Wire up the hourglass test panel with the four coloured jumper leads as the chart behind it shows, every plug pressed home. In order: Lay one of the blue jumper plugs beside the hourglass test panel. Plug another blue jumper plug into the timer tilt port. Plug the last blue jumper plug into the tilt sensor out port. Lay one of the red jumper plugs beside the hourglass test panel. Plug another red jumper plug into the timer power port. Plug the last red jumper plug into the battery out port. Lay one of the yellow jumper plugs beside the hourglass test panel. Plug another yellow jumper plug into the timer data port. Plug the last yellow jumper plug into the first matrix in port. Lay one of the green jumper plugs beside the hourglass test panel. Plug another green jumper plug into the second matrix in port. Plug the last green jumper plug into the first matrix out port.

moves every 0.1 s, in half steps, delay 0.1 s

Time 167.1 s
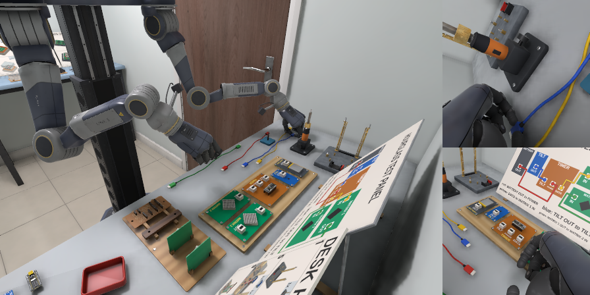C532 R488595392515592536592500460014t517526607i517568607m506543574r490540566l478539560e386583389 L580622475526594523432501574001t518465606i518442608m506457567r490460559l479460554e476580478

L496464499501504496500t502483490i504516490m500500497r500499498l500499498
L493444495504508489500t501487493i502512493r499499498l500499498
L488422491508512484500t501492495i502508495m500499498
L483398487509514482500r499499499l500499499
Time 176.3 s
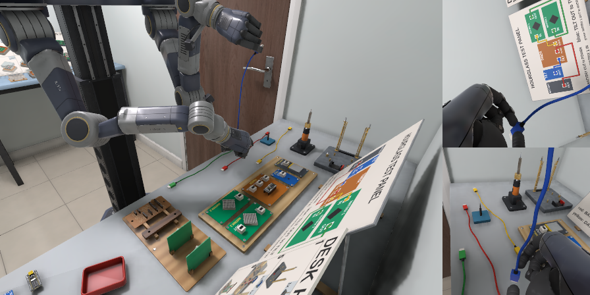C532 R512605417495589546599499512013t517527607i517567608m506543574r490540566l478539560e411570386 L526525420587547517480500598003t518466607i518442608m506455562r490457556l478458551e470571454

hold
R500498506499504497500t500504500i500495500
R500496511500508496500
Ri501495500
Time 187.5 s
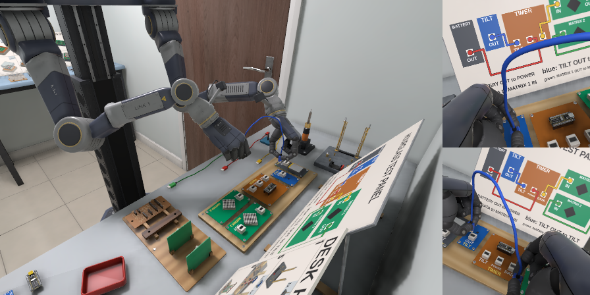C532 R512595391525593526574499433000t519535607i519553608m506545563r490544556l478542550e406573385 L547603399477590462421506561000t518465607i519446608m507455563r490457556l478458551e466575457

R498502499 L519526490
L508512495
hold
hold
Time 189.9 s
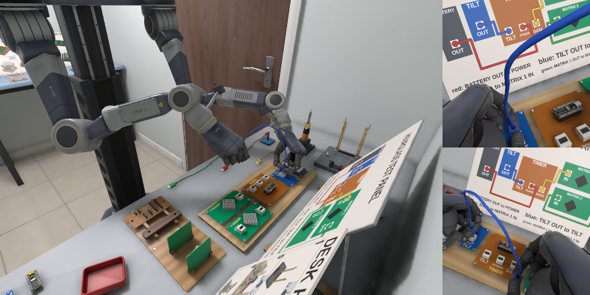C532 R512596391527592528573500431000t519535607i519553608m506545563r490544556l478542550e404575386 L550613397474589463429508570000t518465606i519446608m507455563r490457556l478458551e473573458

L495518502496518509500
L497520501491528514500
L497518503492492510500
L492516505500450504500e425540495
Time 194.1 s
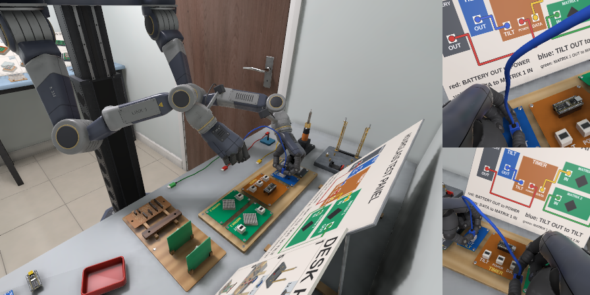C532 R512596391527592528573500431000t517535607i519554609m506545563r490544556l478542550e404575386 L550615398473590464429507570000t520465607i519447609m507455563r490457556l478458551e473573458

Lt500499499i500501499
Lt500501500i500499500
Lt500503500i499497500
Lt501504501i500496500
Lt500507500i499490500m500501502r500501502l500501501
Lt499508501i499491499m500501506r500502504l500502504
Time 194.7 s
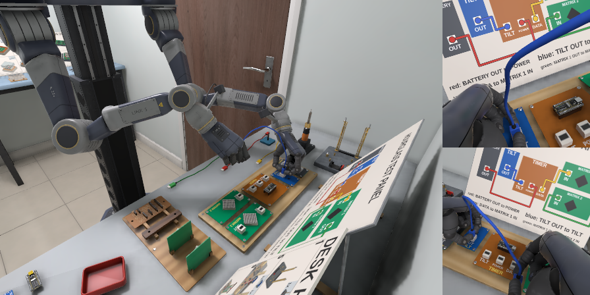C532 R512596391527592528573500431000t517535607i519554609m506545563r490544556l478542550e404575386 L550615397474589464429507570004t519468607i519444609m507455563r490457556l478458551e473573458

Lt498502499m500502507r500501503l501503504
Lm500501507r500501506l501502505
Lt499497499m500500506l501500503
L500494504l500500503
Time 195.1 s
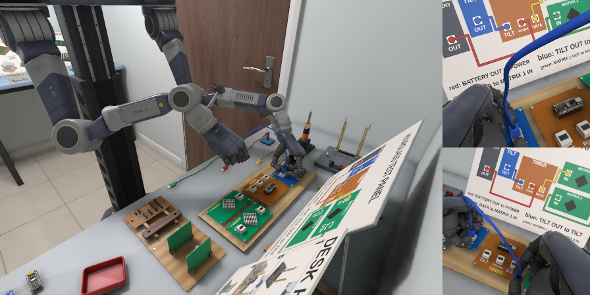C532 R512596391527592528573500431000t517535607i519554609m506545563r490544556l478542550e404575386 L550615397474590464429507570012t518473607i518435608m507457570r490459560l478461555e473573458

L503484508r500500502l500500503
L510470512m500500501r500500502l500500502
L520456520r500500502
R506500502501500498500 L516450536l501500501
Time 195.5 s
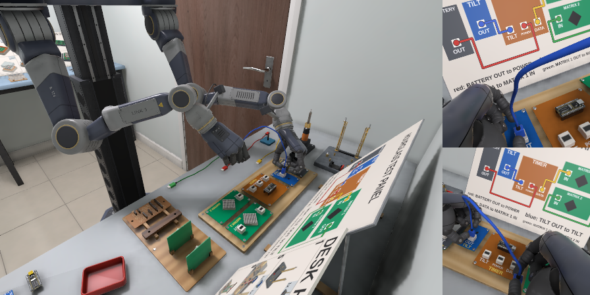C532 R512596391527592528573500431000t517535607i519554609m506545563r490544556l478542550e404575386 L552612399474590464429507570011t518471606i518435608m507456573r490459564l478461559e474572458

R524504505501502496500 L495456558502498501500r500501501
R542506507502504494500 L474466574506498502500
R557510509503506493500 L464474578506500500500
R563514509501506492500 L457482578506498500500
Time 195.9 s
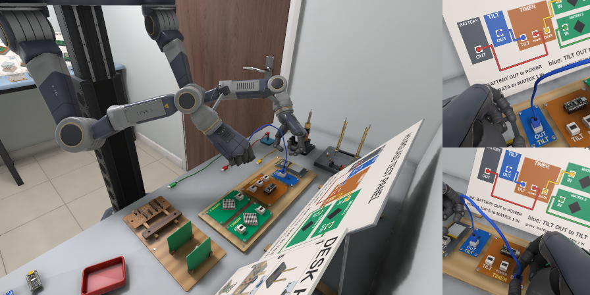C532 R517597391529591529572499430000t517535607i519554609m506545563r490544556l478542550e407573387 L552603411474590466428506570011t518471606i518435608m507457574r490460566l479461560e473574460

R565518510501506492500 L456486577506498502500
R555518508503506493500 L456488571506500502500
R535516505503506493500 L463490559506500502500
R521520502501504492500 L472492541506500502500
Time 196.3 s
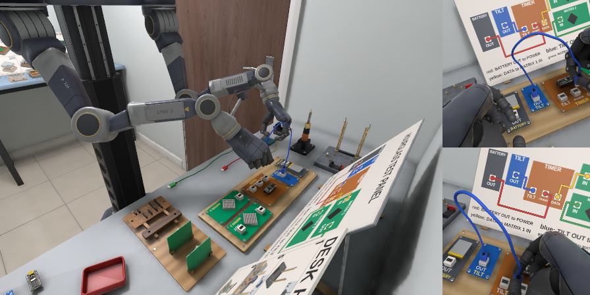C532 R532601393535589529569497427000t517535607i519554609m506545563r490544556l478542550e417568390 L543599428475592469427503568011t518471606i518435608m507457574r490460566l479461560e467580467

R518532503 L485496518
R515532501501502498500
R506516500 L498500499
hold
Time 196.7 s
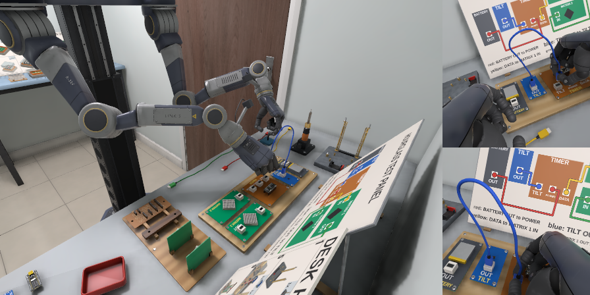C532 R536607394538588529567495426000t517535607i519554609m506545563r490544556l478542550e420567393 L539598433474592471427501568011t518471606i518435608m507457574r490460566l479461560e465582469

L497498501
hold
hold
hold
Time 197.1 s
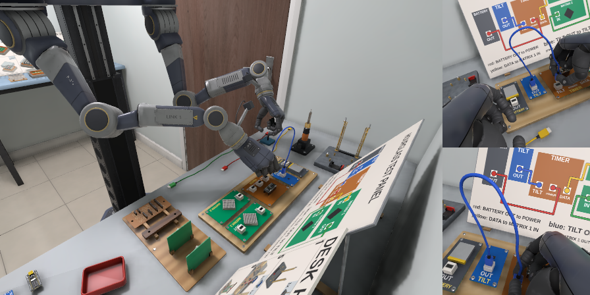C532 R537608394539587529567495426000t517535607i519554609m506545563r490544556l478542550e420567393 L539598433474592471427500569011t518471606i518435608m507457574r490460566l479461560e465582469

R498508499498500499500
R499516497
R499514497
R498506499498498499500
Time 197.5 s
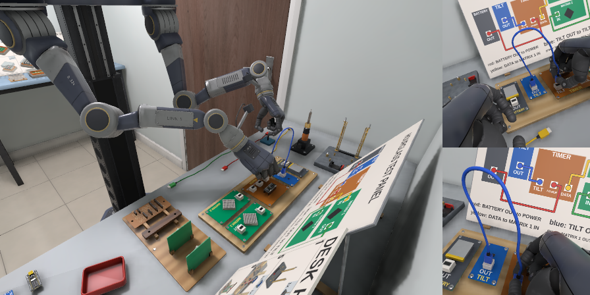C532 R537611394539588529567495426000t517535607i519554609m506545563r490544556l478542550e420567393 L539598433474592471427500569011t518471606i518435608m507457574r490460566l479461560e465582469

R498506499498496499500
R498506499500494500500
R496510499497490503500
R496514500492488505500
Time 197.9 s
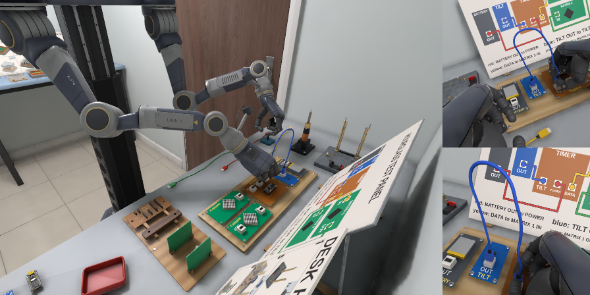C532 R537612394538588529570494429000t517535607i519554608m506545563r490544556l478542550e420567393 L539598433474592471427500569011t518471606i518435608m507457574r490460566l479461560e465582469

R494516498494502504500e507494498
R494516498502518501500
R493516497511530494500
R491516496515530489500
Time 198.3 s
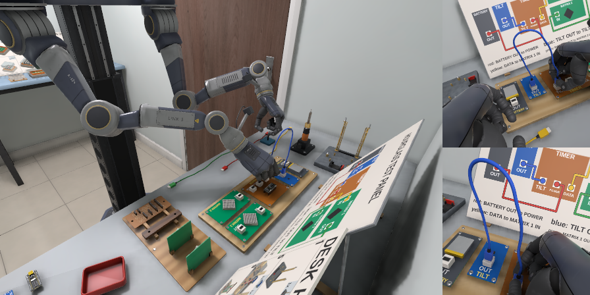C532 R537612394539588526566493425000t517535607i519553608m506545563r490544556l478542550e421566393 L539598433474592471427500569011t518471606i518435608m507457574r490460566l479461560e465582469

R493518497506508496500
R496518500495486507500
R496518500495486509500
R494516498498494506500
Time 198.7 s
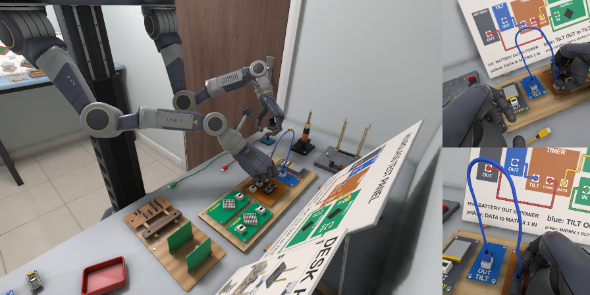C532 R537613394541587527564493424000t517535606i519553608m506545563r490544556l478542550e420567394 L539598433474592471427501569011t518471606i518435608m507457574r490460566l479461560e465582469

hold
hold
R494520500
R492522499
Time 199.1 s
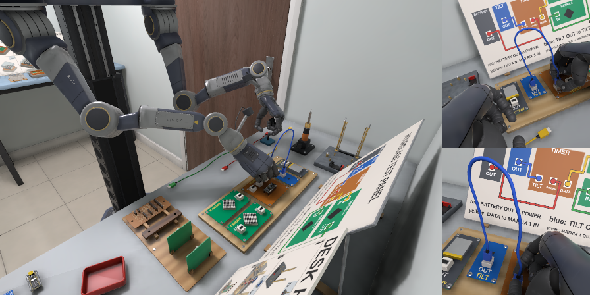C532 R537613394540587528566493425000t517535606i519553608m506545563r490544556l478542550e420567393 L539598433474592471427500569011t518471606i518435608m507457574r490460566l479461560e465582469

R493526497
R492522499
R492522499
hold
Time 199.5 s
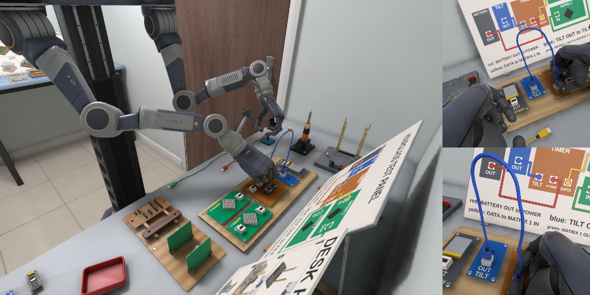C532 R537614393541587528566493425000t517535606i519553608m506545563r490544556l478542550e420567394 L539598433474592471427501569011t518471606i518435608m507457574r490460566l479461560e465582468

hold
R494516500
R496510500499504502500
R497504501499506502500
R497498501t503519490
hold
